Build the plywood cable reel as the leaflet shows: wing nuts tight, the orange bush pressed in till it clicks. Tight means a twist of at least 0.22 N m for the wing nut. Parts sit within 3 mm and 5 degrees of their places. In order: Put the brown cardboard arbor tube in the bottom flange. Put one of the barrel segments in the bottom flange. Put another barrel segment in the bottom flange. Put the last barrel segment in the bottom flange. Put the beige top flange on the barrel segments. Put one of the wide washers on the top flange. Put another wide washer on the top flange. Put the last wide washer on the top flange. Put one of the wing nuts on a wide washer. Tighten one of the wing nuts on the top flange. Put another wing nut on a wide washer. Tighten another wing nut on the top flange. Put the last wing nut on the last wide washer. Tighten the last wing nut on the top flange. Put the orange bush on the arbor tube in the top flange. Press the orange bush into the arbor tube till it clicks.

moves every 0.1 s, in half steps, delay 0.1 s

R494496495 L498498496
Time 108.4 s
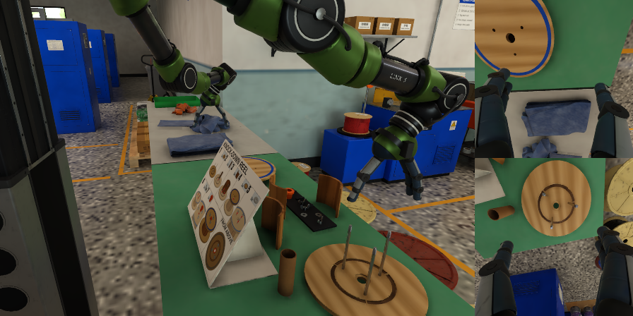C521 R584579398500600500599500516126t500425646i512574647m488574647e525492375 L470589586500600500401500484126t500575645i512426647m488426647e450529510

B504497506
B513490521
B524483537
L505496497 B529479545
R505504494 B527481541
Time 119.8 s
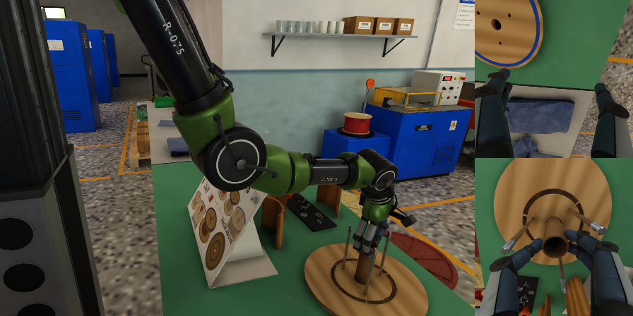C521 R587620406498600498422497437030t500476644i512524646m488524646e498542361 L458589585500600500404500470126t500575645i512426647m488426647e449529508

Rt500510497i500490497m500490497
Rt500504499i500497499m500496499
Rt500499500i500501500m500501500
Rt500498500i500502500m500502500
Rt500497500i500503500m500503500
Rt500496500i500504500m500504500
Rt500495500i500505500m500505500
hold
Rt500498501i500502500m500502500
hold
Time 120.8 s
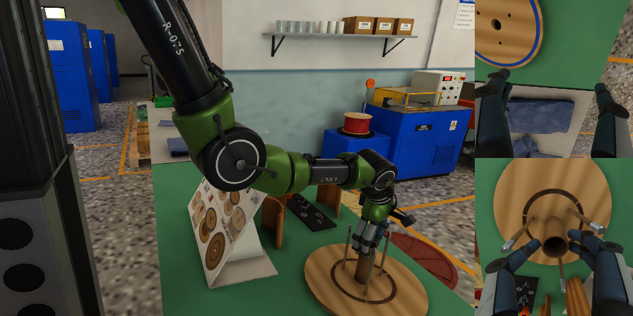C521 R587620406498600498422497437044t500469645i512530647m488530647e498542361 L458589585500600500404500470126t500575645i512426647m488426647e449529508

R499494499
R499474499
R499446499500498500500
R493410504500478500500
R484388510501452501500
R473398518503422503500
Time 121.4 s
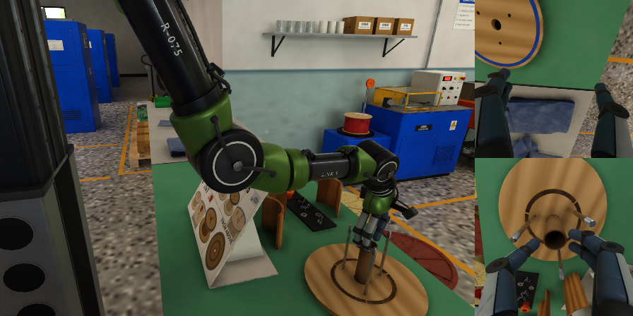C521 R586614407498600498424497435044t500469646i512530647m488531647e496543360 L458589585500600500404500470126t500575645i512426647m488426647e449529508

R465422524504398504500
R462448530504382504500
R463466531504376504500
R462476533506372506500
R462480533507372504500
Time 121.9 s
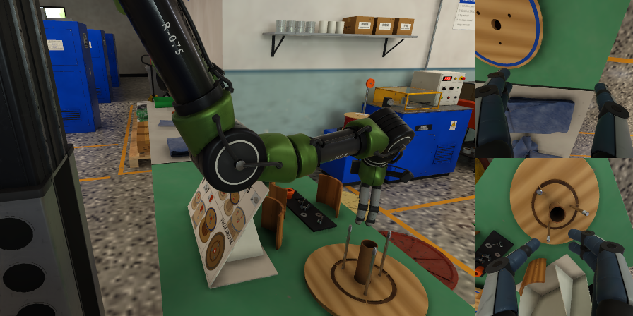C521 R580598412498600498480497402044t500469646i512530647m488531647e499542361 L458589585500600500404500470126t500575645i512426647m488426647e449529508

R460480534507372504500
R459482533508374500500
R458484528514380483500
R459486524521388465500
R459488521527396445500
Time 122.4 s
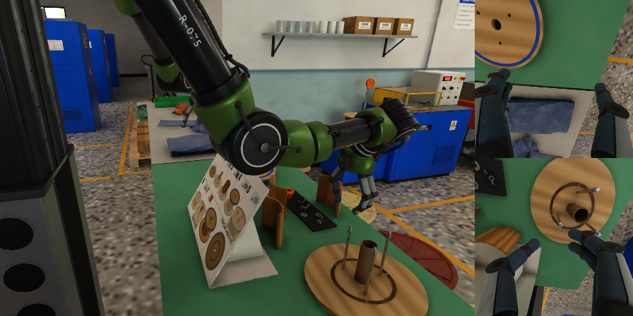C521 R573595418500600500563500422044t500469646i512530647m488531647e506538366 L458589585500600500404500470126t500575645i512426647m488426647e449529508

R459488521527400434500
R458488520520400429500
R458486523511398429500
R458486526499396431500
R460486528487396434500
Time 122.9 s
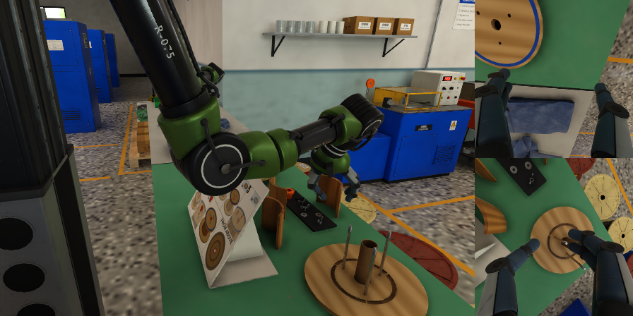C521 R566593424533590528594471481044t500469646i512530647m488531647e490545361 L457589585500600500404500470126t500575645i512426647m488426647e449529508

R459486530476396436500
R459484530467396439500
R456484530460394446500
R458482531453394451500
R459484530448394459500
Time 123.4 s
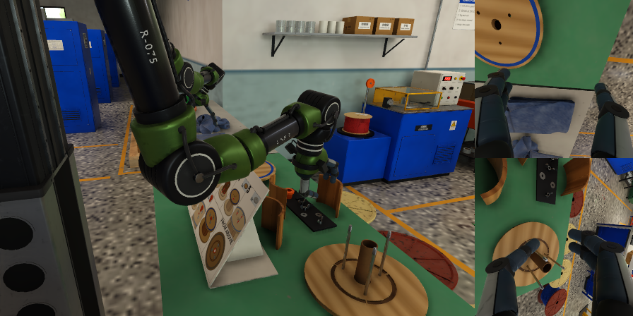C521 R557589431543578545555438556044t500469646i512530647m488531647e479548359 L458589585500600500404500470126t500575645i512426647m488426647e449529508

R460482531445394465500
R463482531441394475500
R463482531438394483500
R466482531436394496500
R468484530436394507500
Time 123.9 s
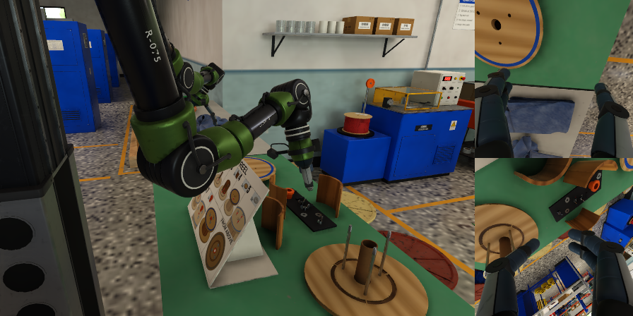C521 R550586437529586541492460591044t500469646i512530647m488531647e479547364 L458589585500600500404500470126t500575645i512426647m488426647e449529508

R470486530438394520500
R470490530439394527500
R470502530451390524500
R466524528467388518500
R466566525484392510500
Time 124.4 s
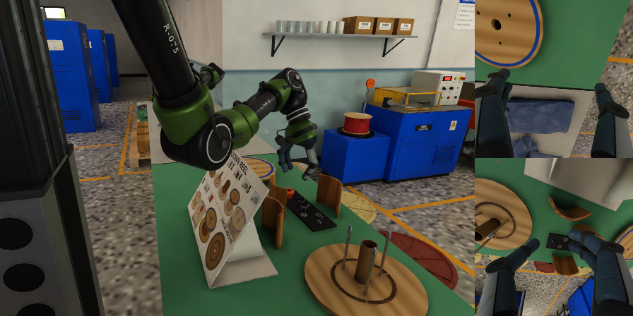C521 R544585444498599511429490570044t500469646i512530647m488531647e485541378 L458589585500600500404500470126t500575645i512426647m488426647e449529508

R469604520499406504500
R477620511504434501500
R484612504506462500500
R493580501
R496548499
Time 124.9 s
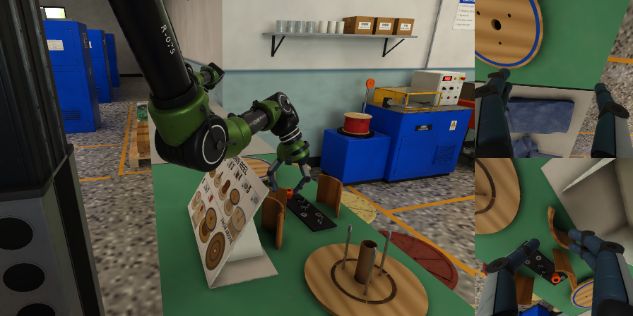C521 R538603448489599501403490520044t500469646i512530647m488531647e482543376 L458589585500600500404500470126t500575645i512426647m488426647e449529508

R499522499
hold
hold
hold
hold
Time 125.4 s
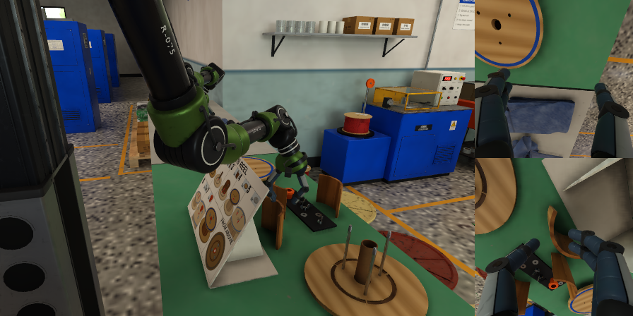C521 R538609448490599501402490517044t500469646i512530647m488531647e482543376 L458589585500600500404500470126t500575645i512426647m488426647e449529508

hold
Rt500506500i500495500m500495500
hold
Ri500495500m500495500
Rt500505500i500495500m500495500
Ri500495500m500495500
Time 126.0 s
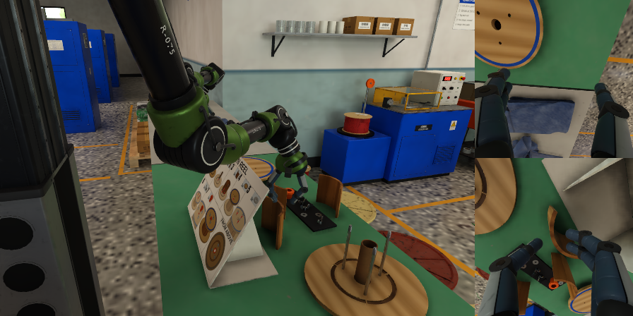C521 R538609448490599502402490517034t500475646i512526647m488526647e482543376 L458589585500600500404500470126t500575645i512426647m488426647e449529508

Rt500503499i500498500m500498500
Rt500508498i500494499m500494499
Rt500501500i500499500m500498500
Rm500499500
hold
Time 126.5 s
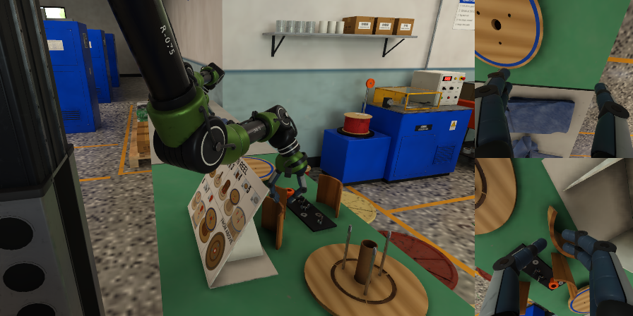C521 R538609448490599502402490517022t500481645i512520646m488520646e482543376 L458589585500600500404500470126t500575645i512426647m488426647e449529508

R499510496t500498500
R499532493t500499500
R499552493
R499562493
R499556496
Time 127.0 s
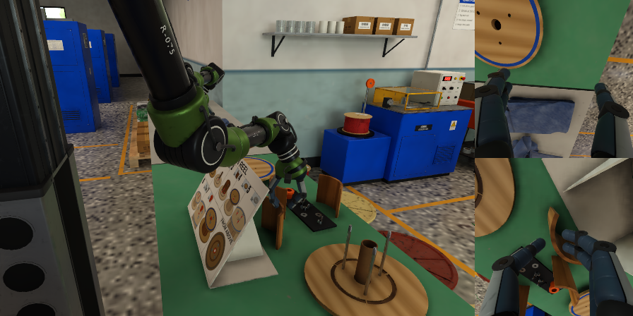C521 R538615447490599501402489518026t500478645i512521646m488521646e482543376 L458589585500600500404500470126t500575645i512426647m488426647e449529508

R497538497
R499520499
hold
hold
hold
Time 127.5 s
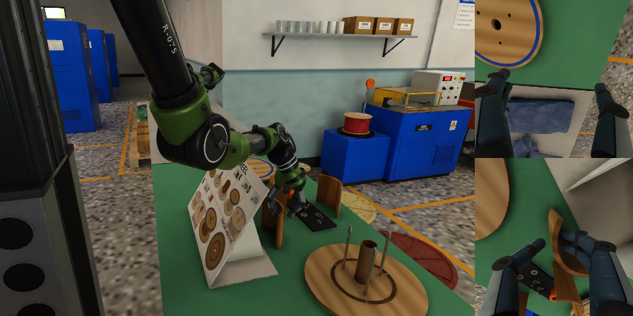C521 R538621447490599502402490517026t500478645i512521646m488521646e483542377 L458589585500600500404500470126t500575645i512426647m488426647e449529508

hold
Rt500505500i500495500m500496500
hold
Rt500505500m500495500
Rt500505500i500495500m500495500
Rt500505500i500495500m500495500
Rt500505500m500495500
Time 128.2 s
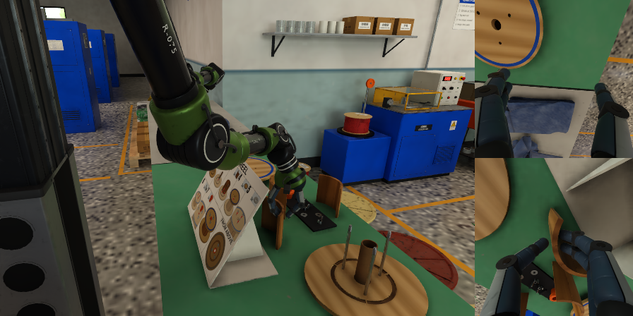C521 R538621447490599502402490517015t500484645i512516646m488516646e483542377 L458589585500600500404500470126t500575645i512426647m488426647e449529508

Rt500505500i500495500m500495500
Rt500505500i500495500m500495500
Rt500500499i500498500m500498500
Rt500512494i500491496m500491496
Rt500523487i500482491m500482491
Rt500531480i500476487m500476487
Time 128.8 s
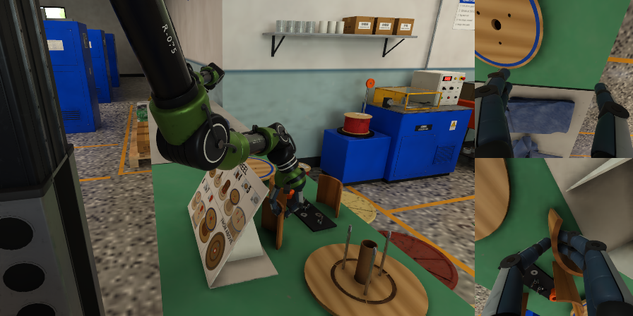C521 R538621447490599502402490517004t500489645i512511646m488510646e483542377 L458589585500600500404500470126t500575645i512426647m488426647e449529508

R500490497
R500474497t500529482i500476487m500476487
R499450496t500528483
R499424499
R497414497
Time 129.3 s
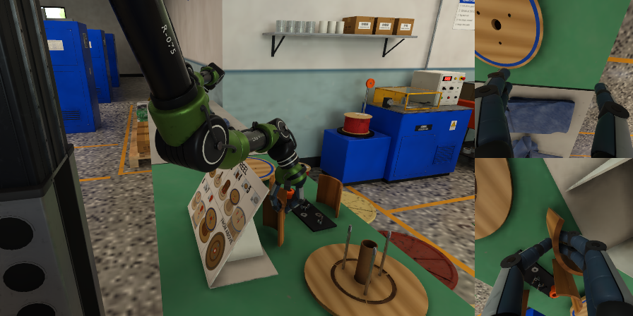C521 R538617447490599502402490518002t500491644i512510646m488510646e482543377 L458589585500600500404500470126t500575645i512426647m488426647e449529508

R497420497
R497440497
hold
hold
hold
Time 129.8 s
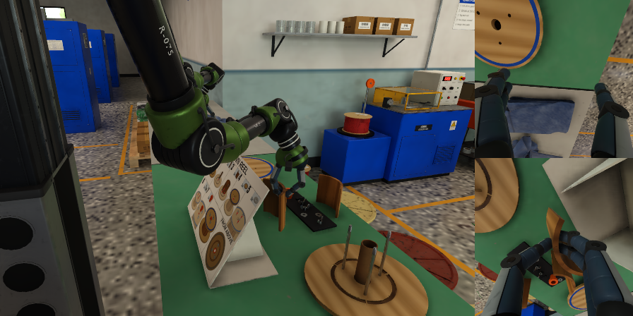C521 R538604447490599502402490517002t500491644i512510646m488510646e481543375 L458589585500600500404500470126t500575645i512426647m488426647e449529508

hold
hold
R501470493500502500500
R507440487500504500500
R527404467501514499500
R549386442501524499500
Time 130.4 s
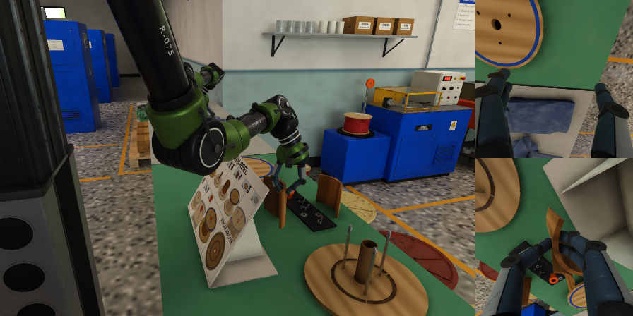C521 R539599446490599502402490519002t500491644i512510646m488510646e482544374 L458589585500600500404500470126t500575645i512426647m488426647e449529508

R576388412501536499500
R597406388501546501500
R612432371501554501500t500527484
R620454363501558501500
R624468358503560500500
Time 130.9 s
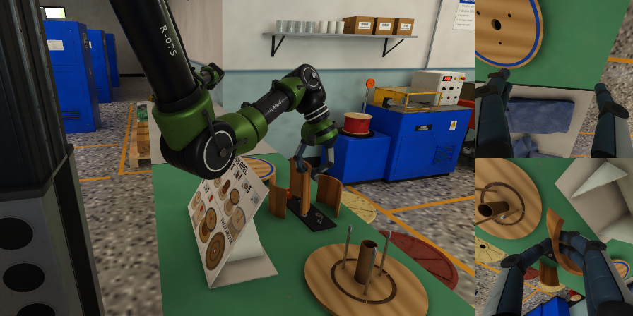C521 R554581430491599506410489542002t500491644i512510646m488510646e487543371 L458589585500600500404500470126t500575645i512426647m488426647e449529508

R626476357503560500500
R626480357501560501500
R624484356503560503500
R626494357503560503500
R624512358503560503500
